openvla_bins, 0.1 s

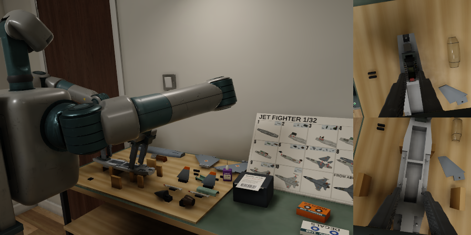R -176 200 1238, -24 88 40, 58 -20 79, 48. L -331 179 1340, 7 98 21, 57 -21 79, 24. Base. Camera 1315, -6 -98 -20

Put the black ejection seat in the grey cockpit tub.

128 128 128 128 128 128 96 128 128 128 128 128 128 49 128 128 128
